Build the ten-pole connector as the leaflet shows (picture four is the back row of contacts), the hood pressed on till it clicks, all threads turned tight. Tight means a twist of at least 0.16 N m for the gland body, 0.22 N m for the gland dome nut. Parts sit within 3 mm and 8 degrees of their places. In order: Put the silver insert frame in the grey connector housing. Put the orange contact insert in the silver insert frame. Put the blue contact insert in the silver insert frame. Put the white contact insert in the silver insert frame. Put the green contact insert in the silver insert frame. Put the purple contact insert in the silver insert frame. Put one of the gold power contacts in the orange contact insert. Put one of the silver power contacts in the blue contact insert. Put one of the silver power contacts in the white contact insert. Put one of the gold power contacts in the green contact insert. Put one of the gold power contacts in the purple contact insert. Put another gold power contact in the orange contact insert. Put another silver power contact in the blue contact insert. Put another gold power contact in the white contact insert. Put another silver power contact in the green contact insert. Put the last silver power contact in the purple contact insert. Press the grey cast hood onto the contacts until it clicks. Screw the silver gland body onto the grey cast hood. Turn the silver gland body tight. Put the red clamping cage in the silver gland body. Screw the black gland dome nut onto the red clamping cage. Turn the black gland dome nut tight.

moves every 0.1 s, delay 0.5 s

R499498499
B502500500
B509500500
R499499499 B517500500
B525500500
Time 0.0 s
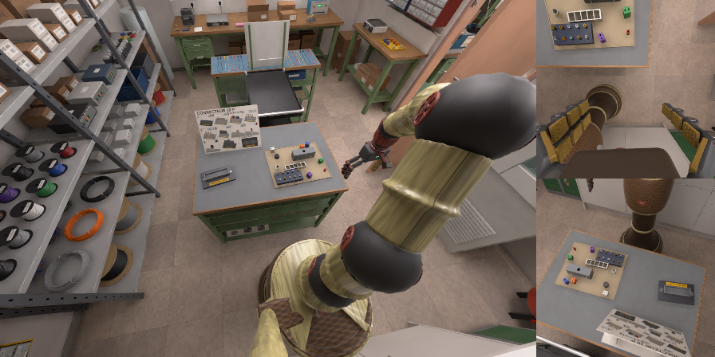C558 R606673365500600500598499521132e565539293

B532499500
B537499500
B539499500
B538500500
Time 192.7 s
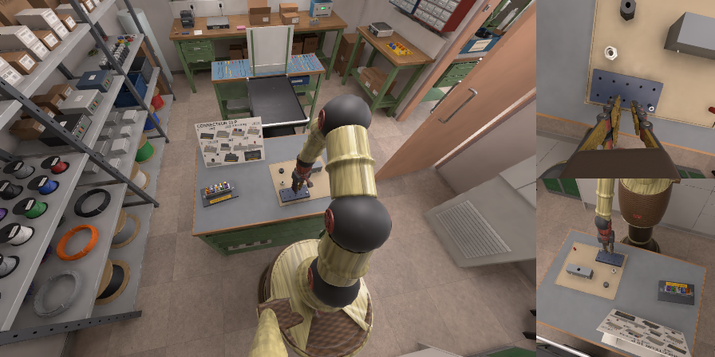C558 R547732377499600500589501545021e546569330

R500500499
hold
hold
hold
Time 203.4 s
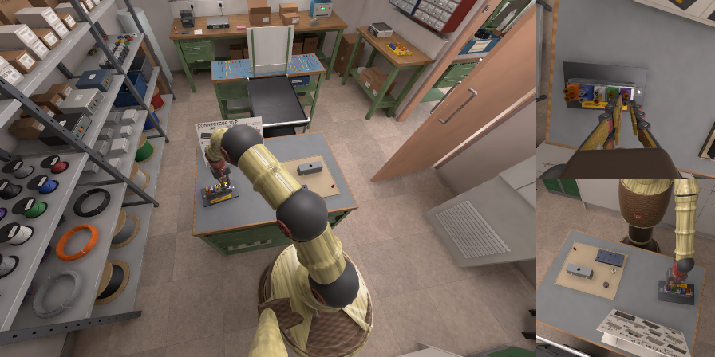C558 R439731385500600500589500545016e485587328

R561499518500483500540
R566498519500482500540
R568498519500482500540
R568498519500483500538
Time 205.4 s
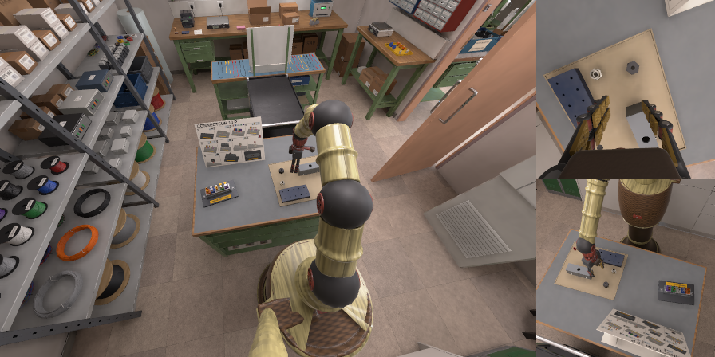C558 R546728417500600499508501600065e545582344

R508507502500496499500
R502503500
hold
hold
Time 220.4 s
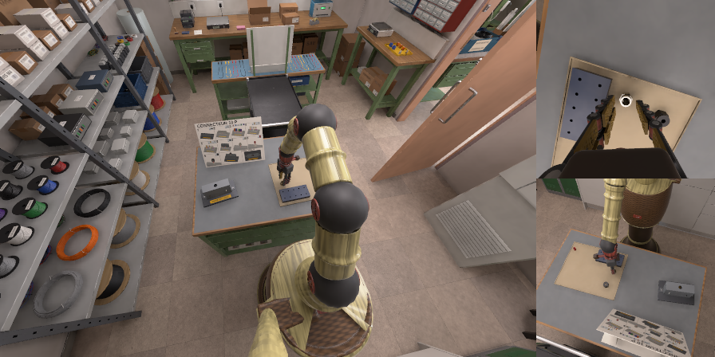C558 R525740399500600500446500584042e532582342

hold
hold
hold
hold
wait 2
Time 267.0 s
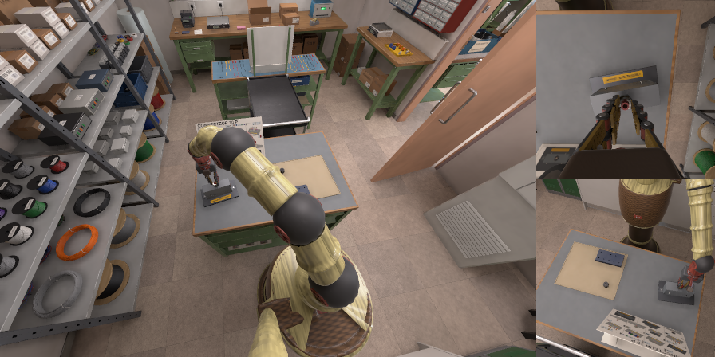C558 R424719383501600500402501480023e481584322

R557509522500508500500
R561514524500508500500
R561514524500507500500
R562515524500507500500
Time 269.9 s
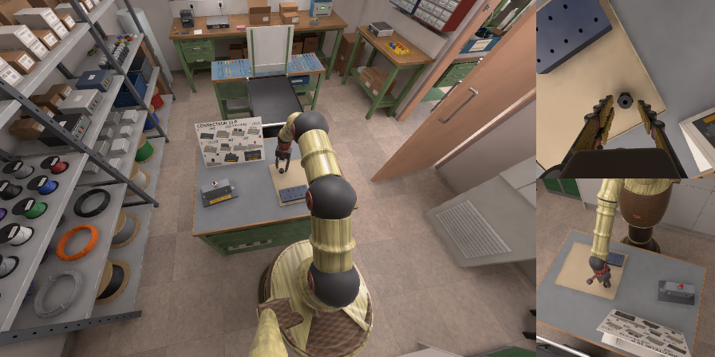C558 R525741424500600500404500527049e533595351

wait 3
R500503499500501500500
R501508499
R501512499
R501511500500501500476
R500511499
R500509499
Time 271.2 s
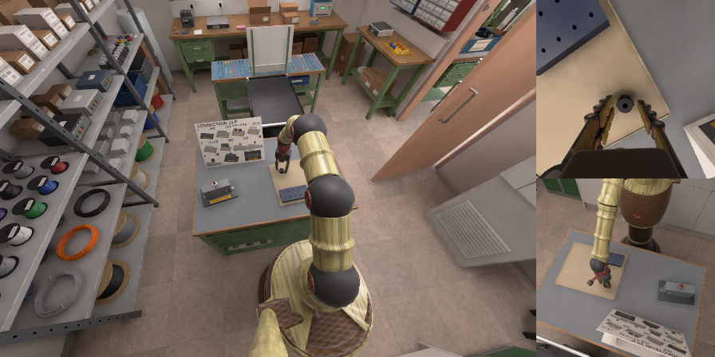C558 R525746424500600500404500529048e533599352

R501499499500500500490
R501499499500500500500
hold
hold
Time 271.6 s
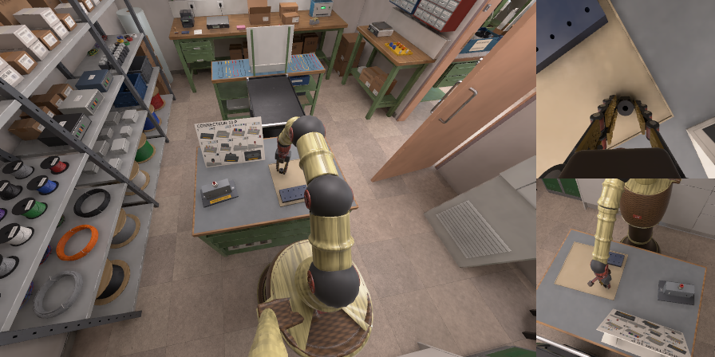C558 R524749424500600500404500529035e532601353

hold
hold
hold
R500492498
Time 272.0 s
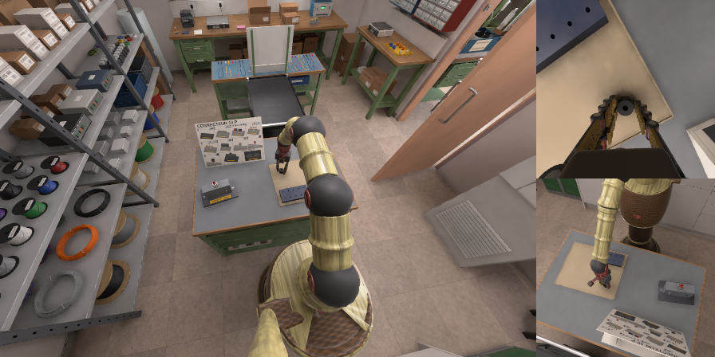C558 R524749424500600500404500529035e532601353

R497485497500499500500
R487477494501496500500
R475474488500492500500
R459474482500489500500
R447477477499488500500
R441479475499488500500
R439479474500487500500
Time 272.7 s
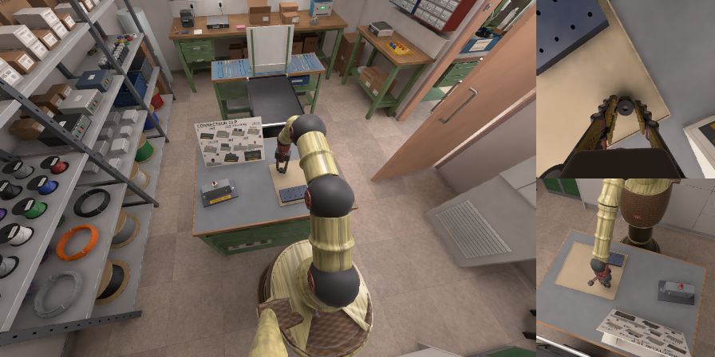C558 R523745423500600500404500528035e532599352

R439478474500487501500
R440478474499487501500
R441478474499488501500
R440479474499487501500
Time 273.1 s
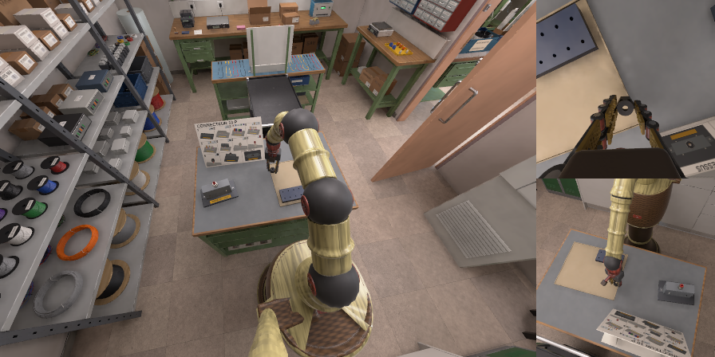C558 R506736416501600500401501513035e523590347

R440478474500487501500
R440478474500487501500
R440478474499488500500
R440479474499488500500
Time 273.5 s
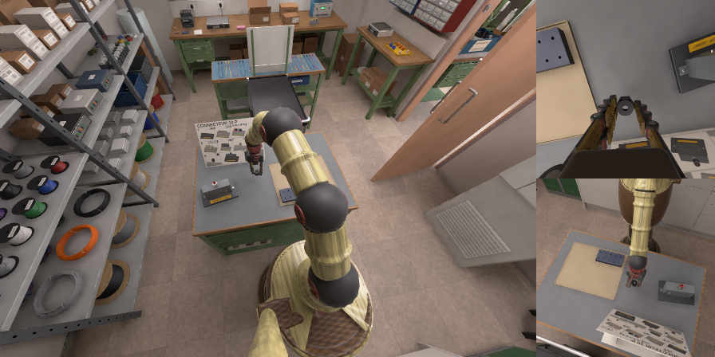C558 R481728406501600500400501495035e511583339

R443480476499487501500
R449482478500487501500
R458489481500489501500
R466496485500490501500
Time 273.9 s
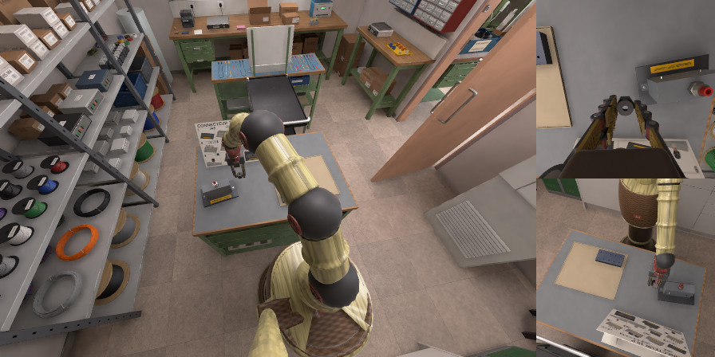C558 R453719395501600501403501475035e495578329

R477504489499492501500
R486507493499495501500
R494507496
R499503499
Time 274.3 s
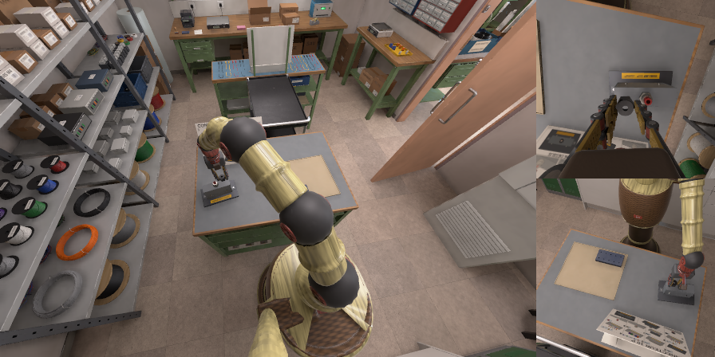C558 R431712386501600501409501458035e486578322

hold
hold
hold
hold
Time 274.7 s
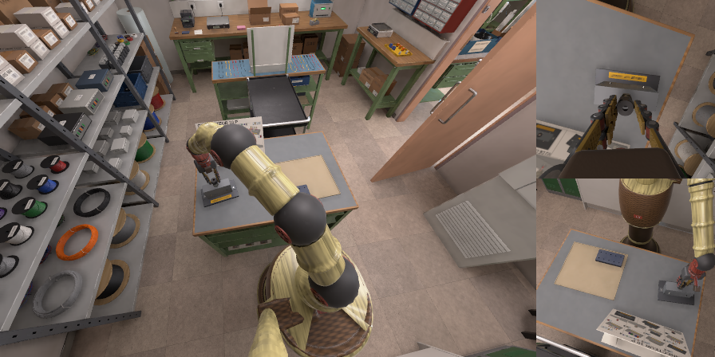C558 R424715383501600500413500451035e482581322

hold
hold
R502498499
R503498499
hold
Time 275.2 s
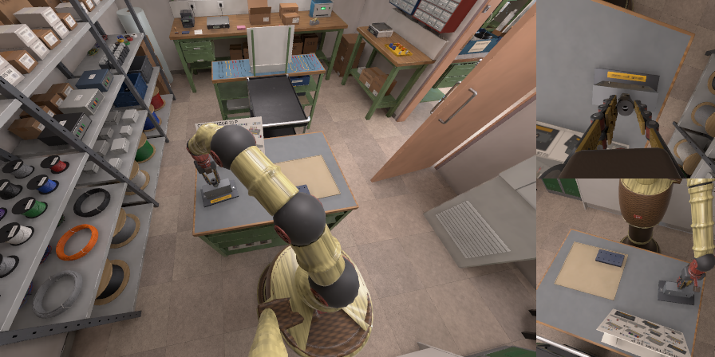C558 R424716383500600500413500451035e481582322

hold
hold
hold
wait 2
R501499499
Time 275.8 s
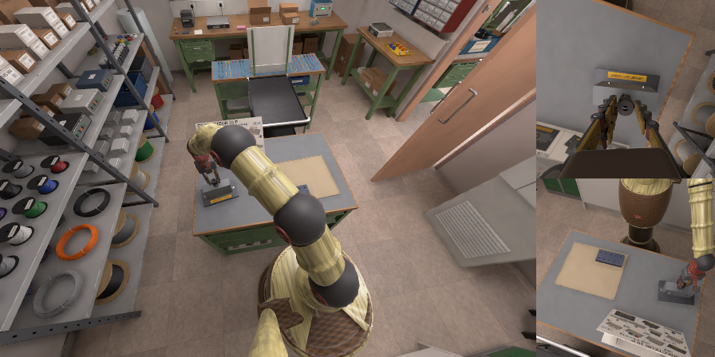C558 R424716383500600500413500451035e482582322

R501500499
R501502499
R501502499
R502502499
R502501499
R502502499
R502503499
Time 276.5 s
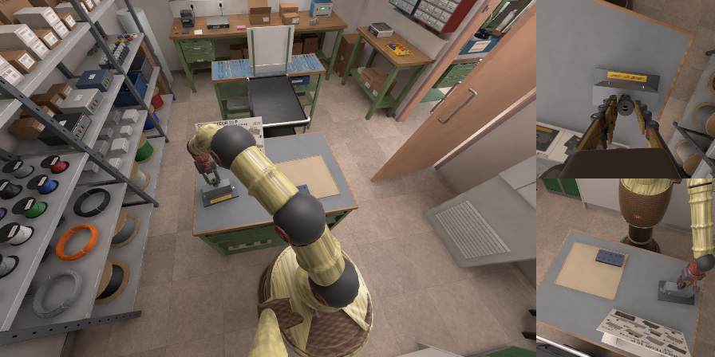C558 R424716383500600500413500451035e481582322

R501503499
R501500499
R501499499
hold
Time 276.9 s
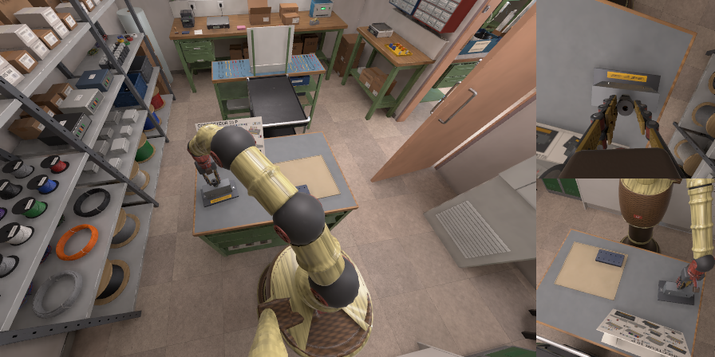C558 R424717384500600500413500451035e481583323

hold
R502499499501521500500
R502499499501543500500
R502499499501554500500
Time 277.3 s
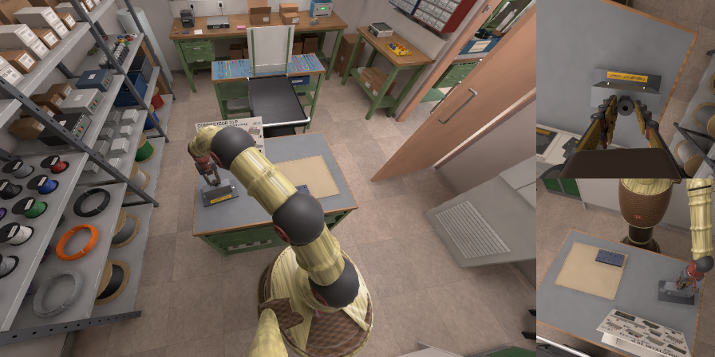C558 R424719383500600500413500451035e481584323

R502499499500555500500
R502499499500555500500
R502499499500555499500
R502499499500555499500
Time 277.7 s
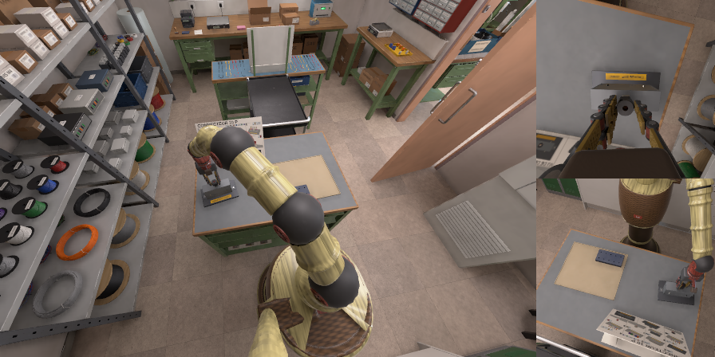C558 R424719384500600500405500468035e481584323

R502499499501555499500
R502499499500555499500
R503499499500555499500
R503499499500555500500
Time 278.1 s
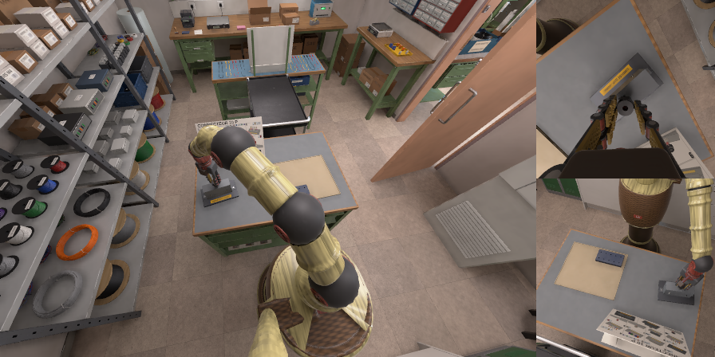C558 R424719384500600500410500544035e481584323

R503499498500554499500
R502499498500554499500
R502499498500555499500
R502499498500555500500
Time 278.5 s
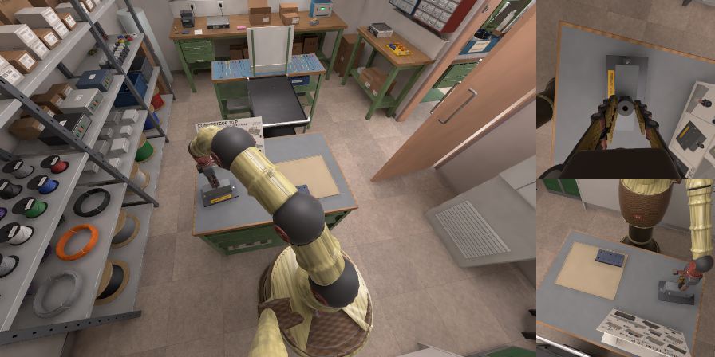C558 R424719384500600500476500597035e481584323

R502499498500555499500
R502499498500555499500
R502499498500555499500
R502499498500554499500
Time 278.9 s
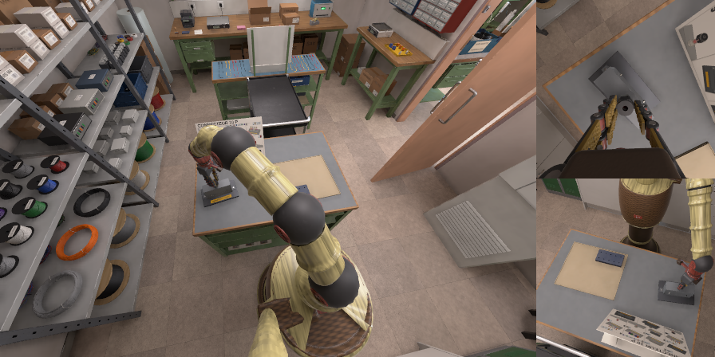C558 R424719384500600500550500586035e481584323

R502499498500554499500
R502499498500555499500
R501499498500555499500
R501499498500555499500
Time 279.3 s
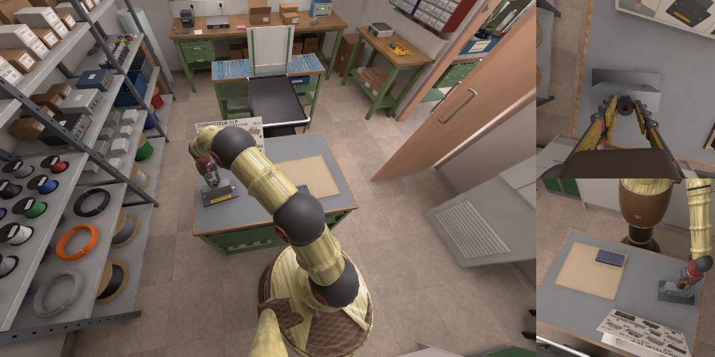C558 R424719383500600500594500535035e481584323

R501499498500555499500
R501499498500555499500
R501499498500555499500
R501499499499554499500
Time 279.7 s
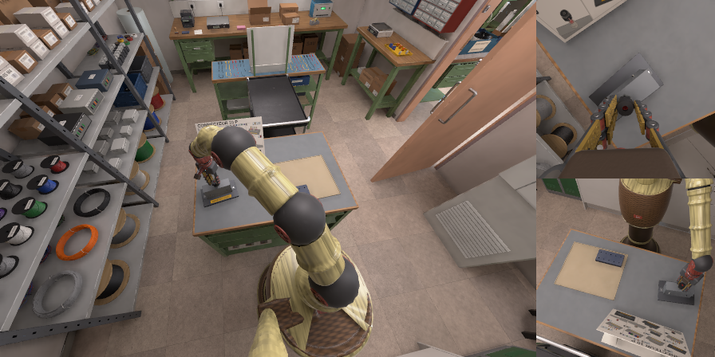C558 R424719383499600500592501460035e481584322

R501499499499554499500
R501499499500555499500
R501499499500552500500
R501499499500533500500
